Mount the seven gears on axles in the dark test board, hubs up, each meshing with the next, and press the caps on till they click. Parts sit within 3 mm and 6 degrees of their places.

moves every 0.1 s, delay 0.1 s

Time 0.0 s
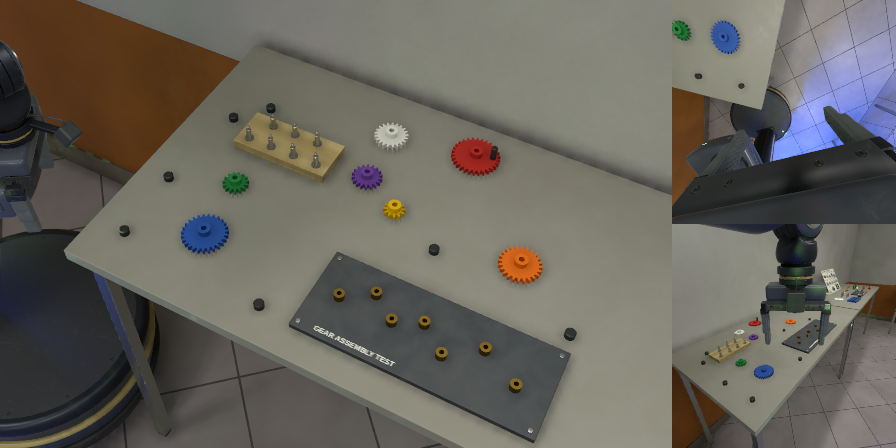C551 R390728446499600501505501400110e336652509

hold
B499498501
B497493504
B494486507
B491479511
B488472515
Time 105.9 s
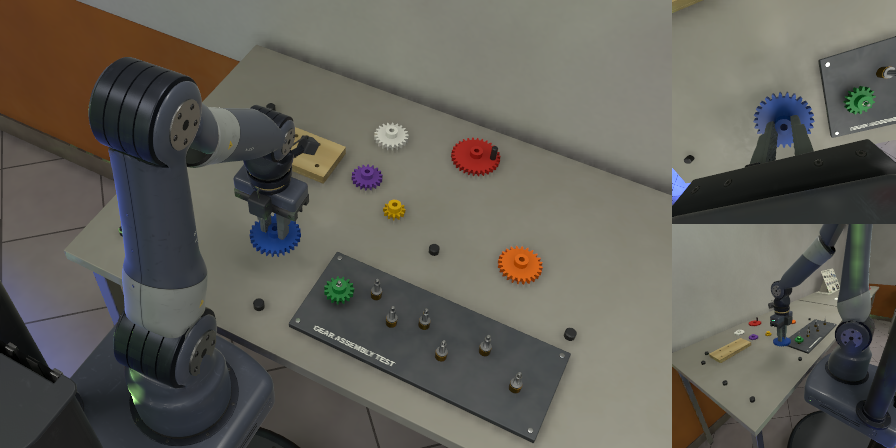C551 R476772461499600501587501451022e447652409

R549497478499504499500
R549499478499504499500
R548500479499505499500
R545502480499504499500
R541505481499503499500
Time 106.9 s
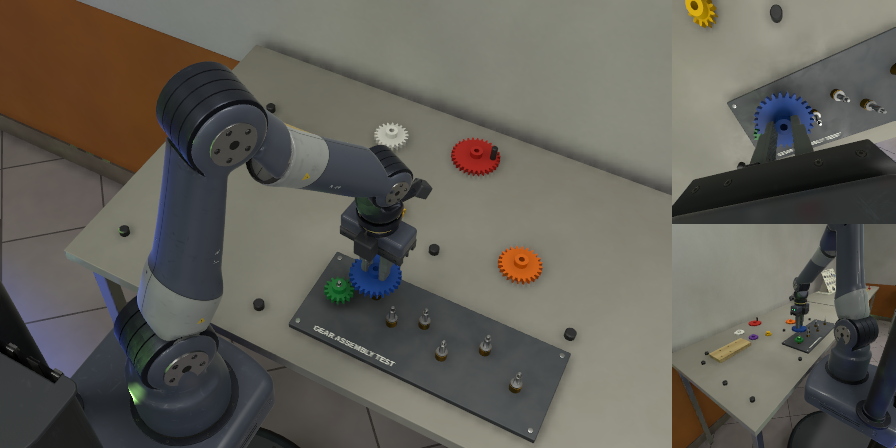C551 R513775443500600500581501441022e464655411

hold
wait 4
R499500500
hold
hold
hold
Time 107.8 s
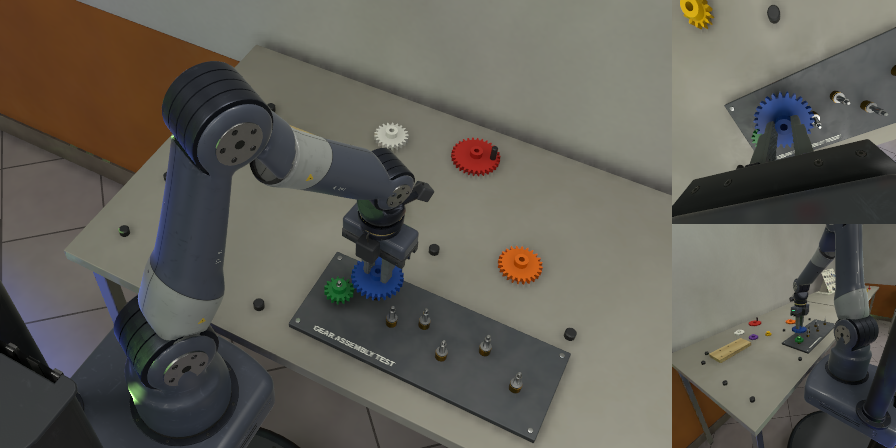C551 R513776443500600500581500441022e464656412

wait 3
R500500499
R500502500
R500504500
R500506500
R500506500
R500506500
R499507499
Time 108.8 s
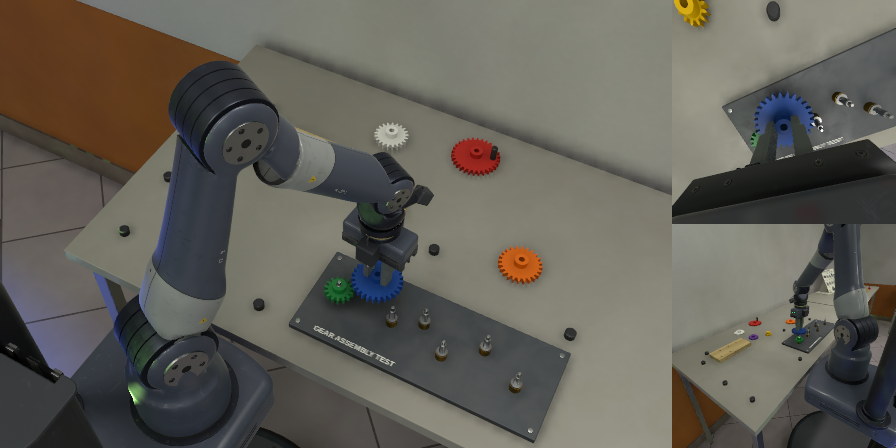C551 R513779444500600500581500441022e467657413

R500508499
R500506500
R500505500
R500506500
R500506499
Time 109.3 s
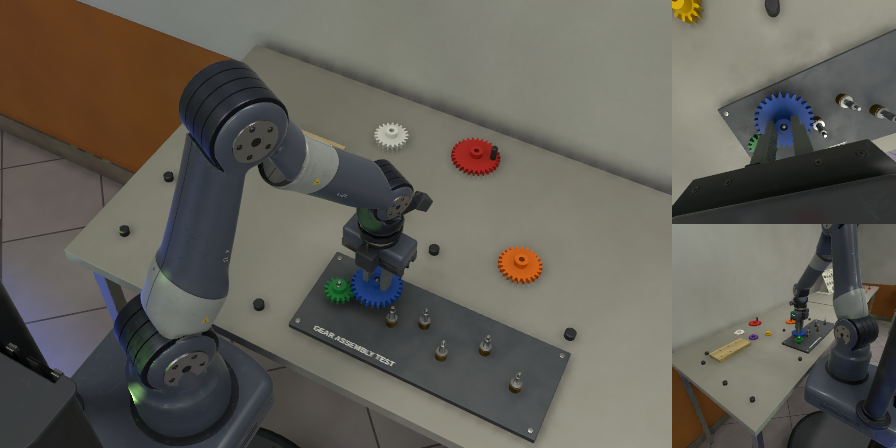C551 R513782444500600500581500441022e469658415

R499505499
hold
R500501500
hold
hold
R500501500500500500510
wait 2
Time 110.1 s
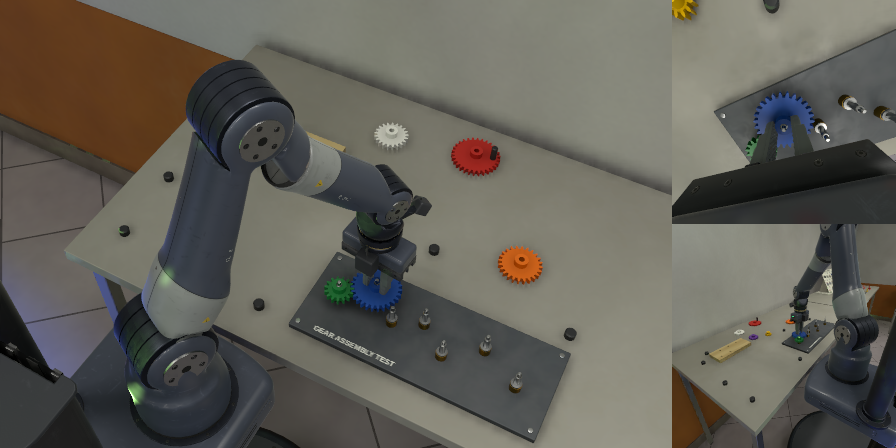C551 R513784443500600500581500441022e470658415

hold
hold
hold
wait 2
R500495500
R500491500
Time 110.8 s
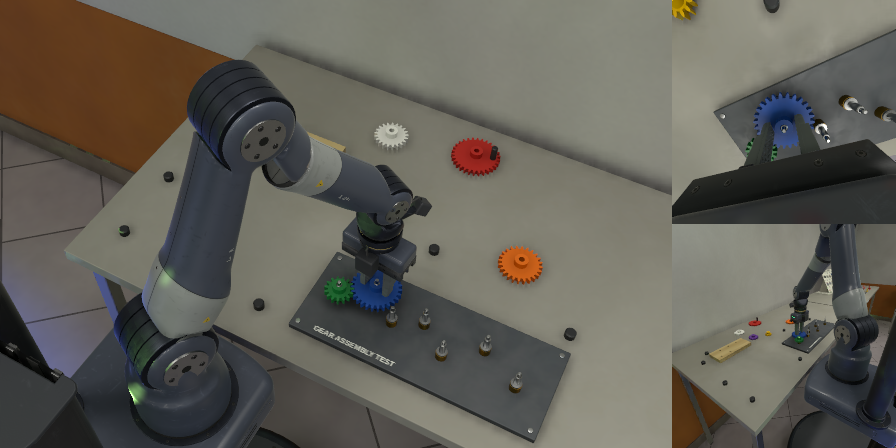C551 R513783444500600500581500441032e470658415

R500485499
R500482501500500500506
R502482511
R505485524
R507490536500501500500
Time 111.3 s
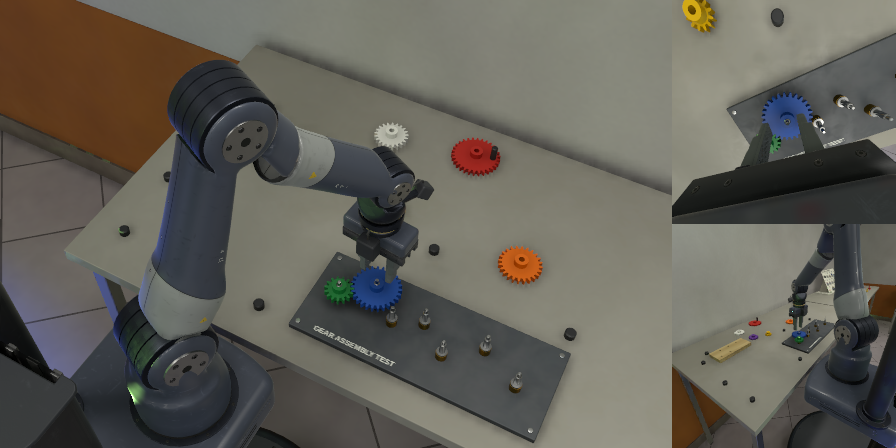C551 R514775449500600500581500441038e466657414

R508496543
R509500546
R509503546500501500500
R509506545
R509508543
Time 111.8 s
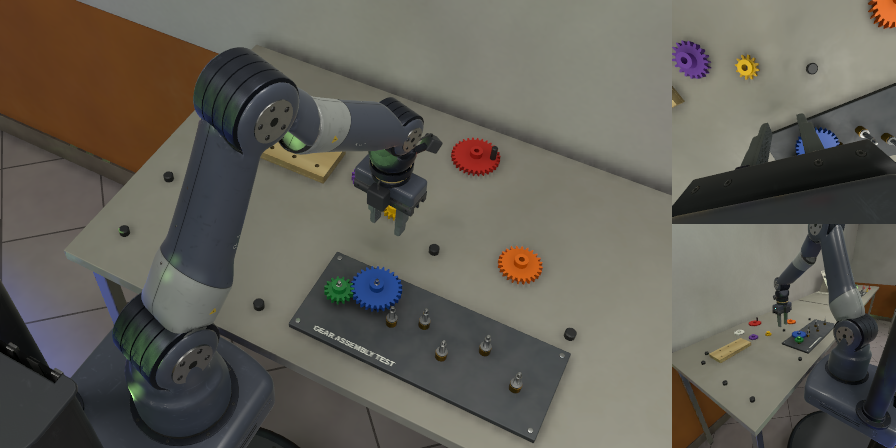C551 R520776473500600499580499440038e473663428

R508511540501501500500
R507514535
R506515526
R504515518
R502513510
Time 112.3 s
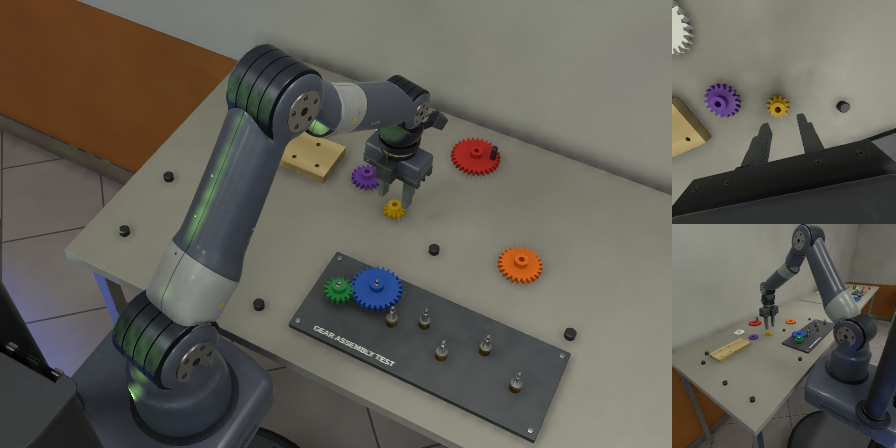C551 R524783490500600500579500439038e479673440

R501509504
R500504500
R500501499
hold
R500500499
hold
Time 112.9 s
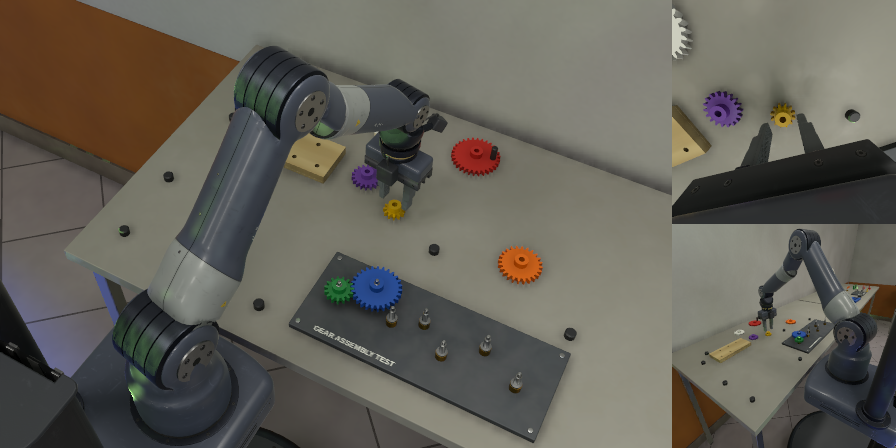C551 R524786491500600500579500439038e480675441

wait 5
R500499498
hold
hold
hold
R499503500
R499506501
R499509500
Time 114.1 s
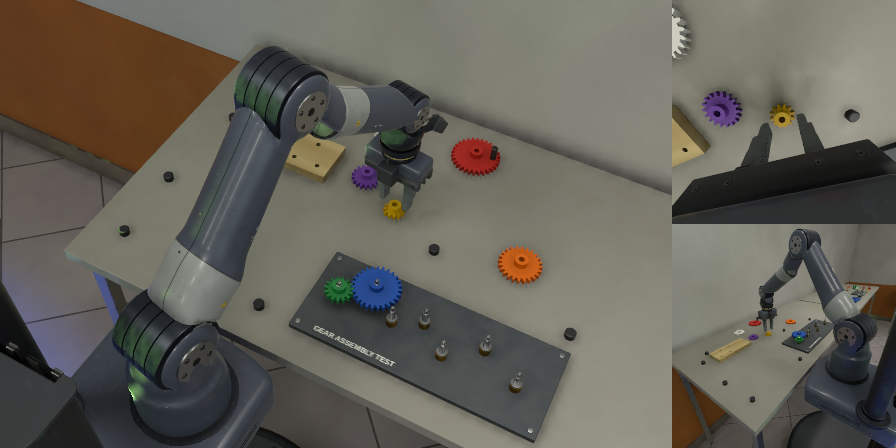C551 R524787491500600500579500439038e480675442

R499510499500500500494
R500508499
R500505500
hold
hold
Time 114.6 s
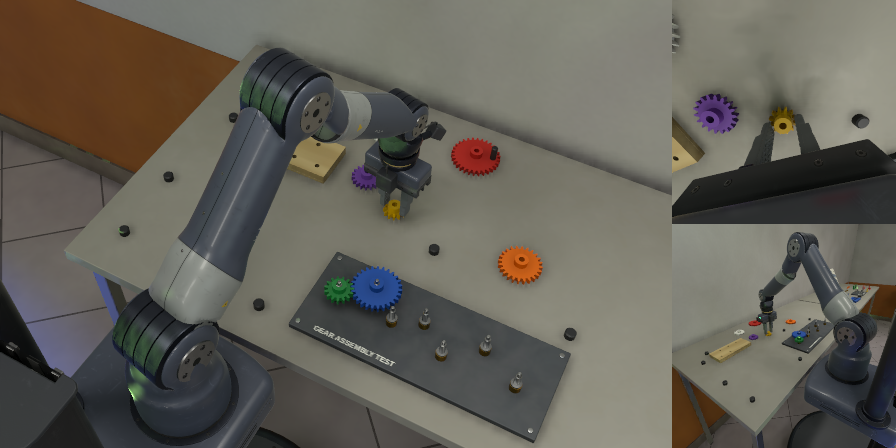C551 R524792491500600500579500439032e482677443

R500499499500500500468
hold
hold
hold
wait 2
R499496499
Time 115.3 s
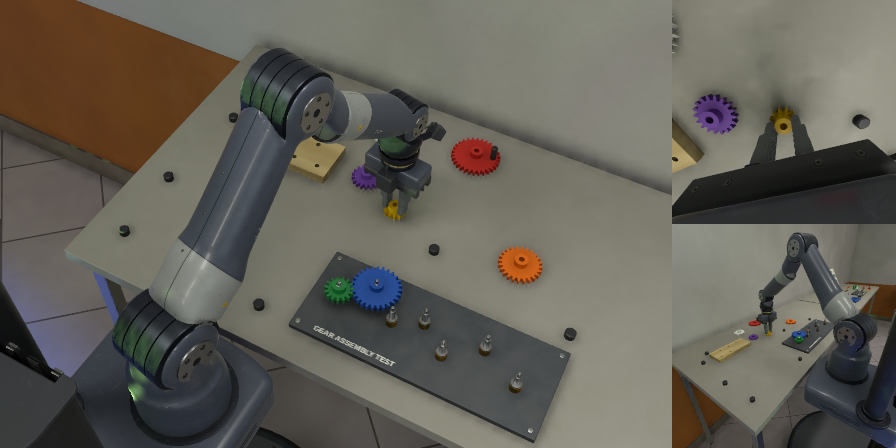C551 R524791491500600500579500439023e482677443

R499491498
R499483495
R500477489
R499473476
R498473464500499500500
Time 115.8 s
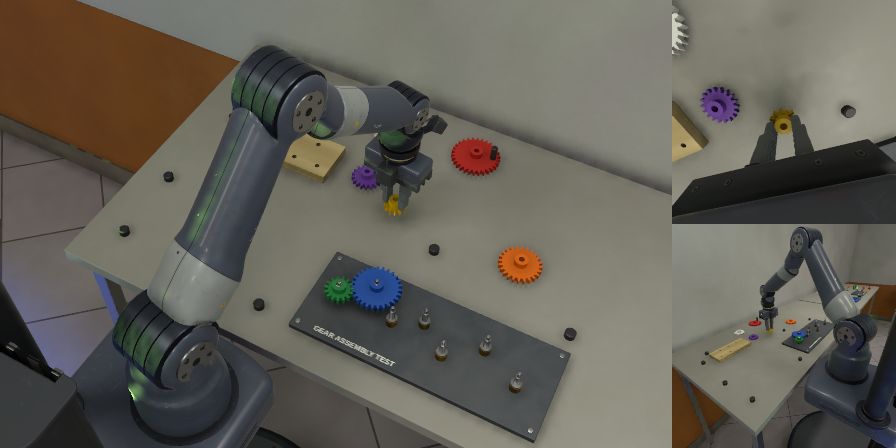C551 R523782486500600500579500439023e478671437

R497476456
R497482451500499500500
R497487448
R496489447499499500500
R496492448499498500500
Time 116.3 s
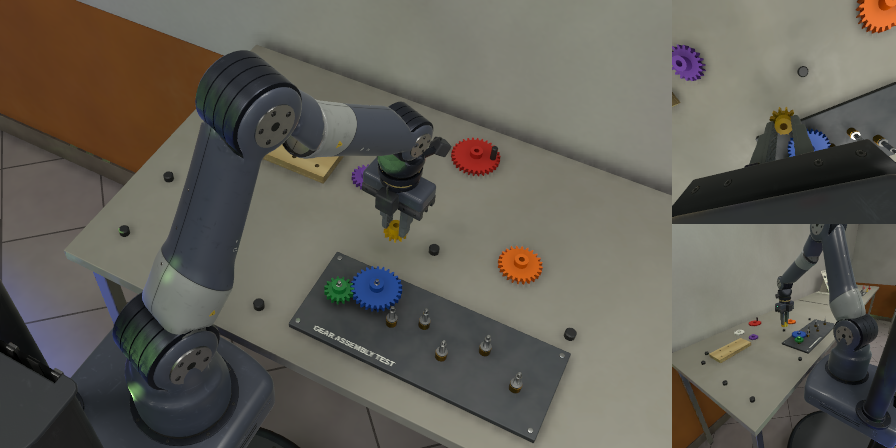C551 R521773460500600501581500441023e470660419

R497496448
R497499450499499500500
R498501456499499500500
R498504464
R498506472499499500500
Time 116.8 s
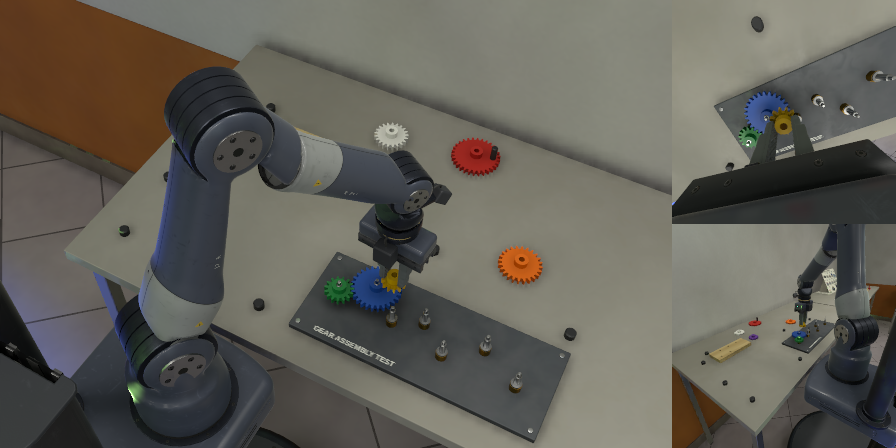C551 R519773434500600500582500443023e465655408

R499506482
R500506490
R500505496
hold
hold
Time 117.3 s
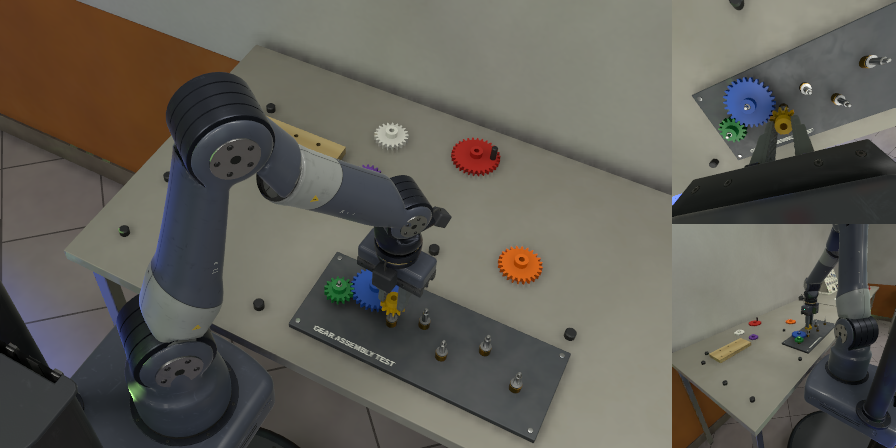C551 R519776430500600500582500443023e466655407

R500500500
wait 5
R500501499
R499502499
R499505499500499500500
R500507500
R500507500
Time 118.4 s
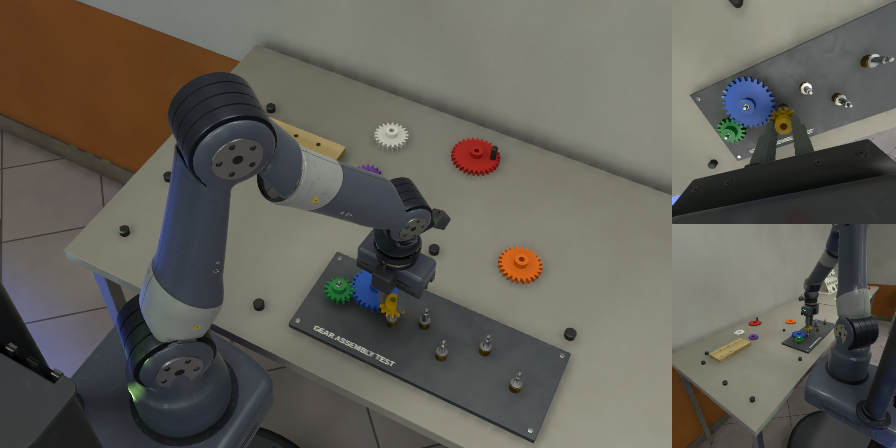C551 R519777430500600500583500444023e467656407

R500506500
R500506500
R500508499
R500507500
R500506500
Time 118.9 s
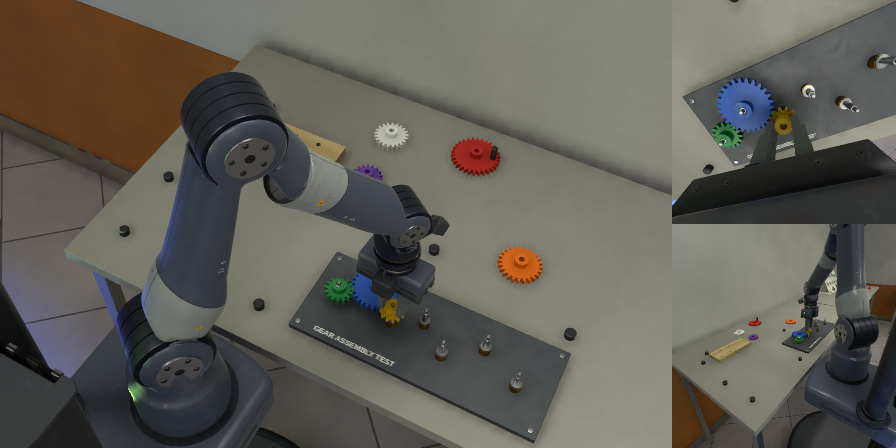C551 R519781430500600500583500444023e470657409

R500506500
R500506499
R500504499
R500503500
hold
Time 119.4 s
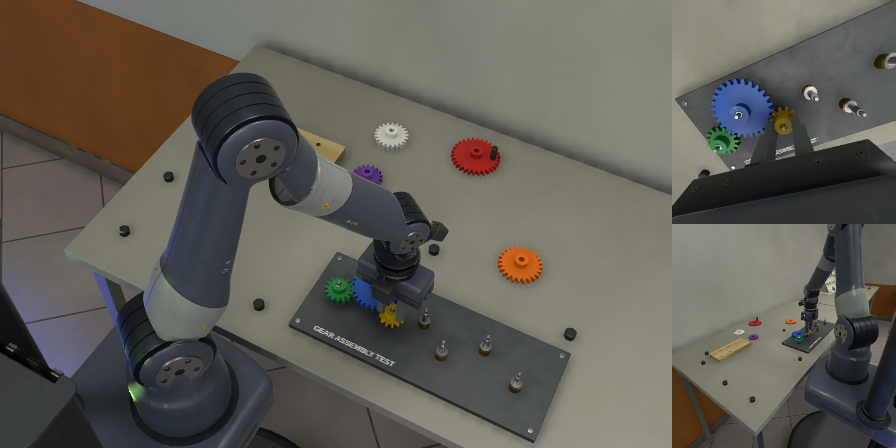C551 R519784430500600500583500444023e472658409

hold
R500501500500500500510
R500501500500500500509
hold
hold
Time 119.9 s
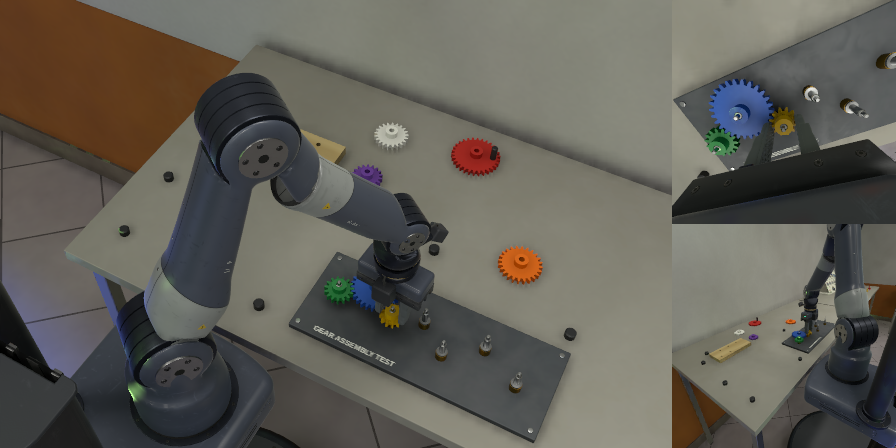C551 R519785430500600500583500444032e472658410

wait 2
R499495499
R499491499
R500486500
R502482501500500500506
R512480506500501500500
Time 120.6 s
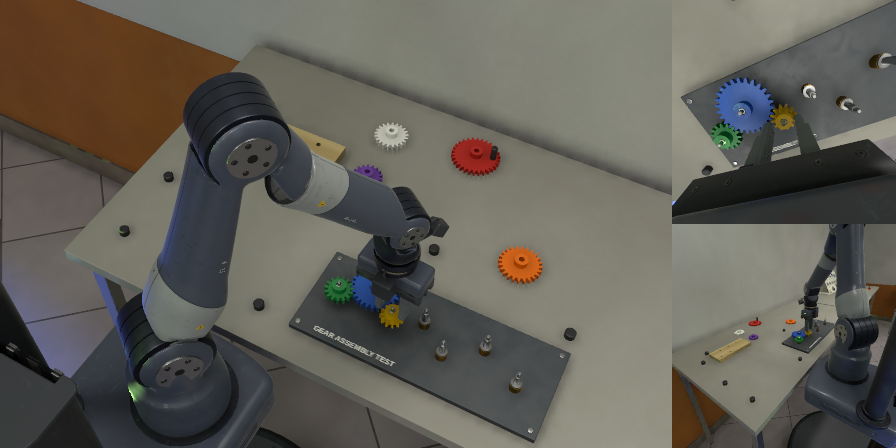C551 R519779430500600500583500444032e468656408

R523483512500503500500
R535488519500504500500
R542494522500504500500
R546498524500504500500
R546500524501504500500
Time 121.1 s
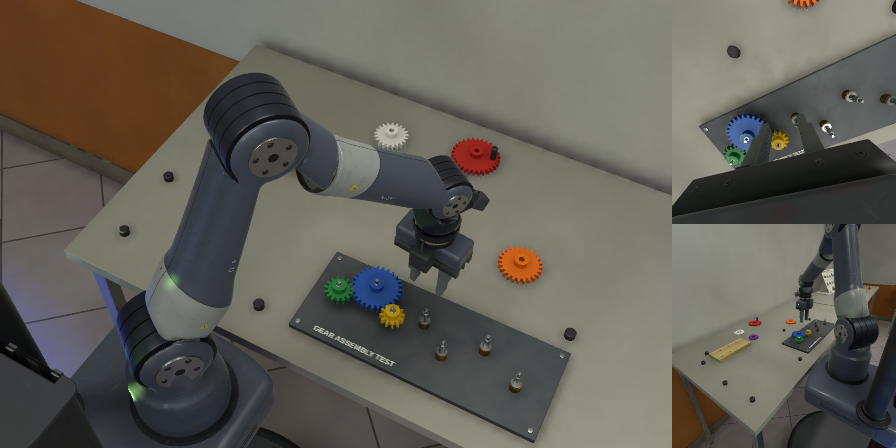C551 R538773440500600500579500438038e478661413

R545502524501504500500
R544504523500504500500
R544507523500504499500
R545510523500504499500
R541512522501504499500
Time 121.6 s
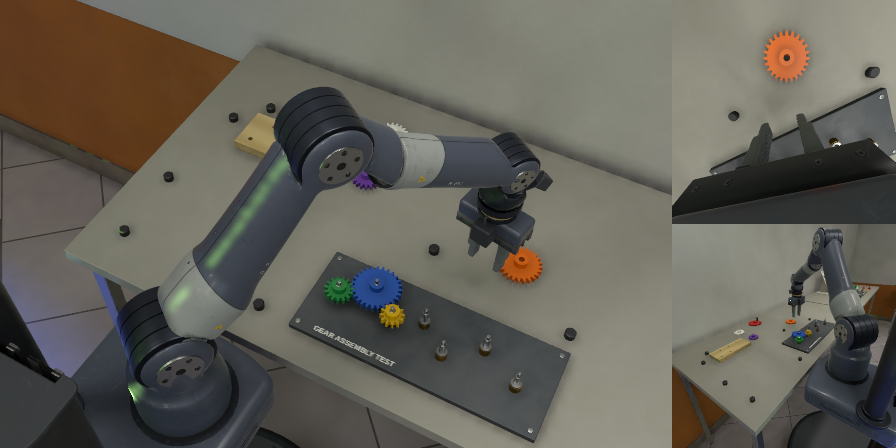C551 R565777453499600500573500432038e497676421

R535514519501503499500
R527515514500503499500
R519516509
R511513505
R505509502501501500500
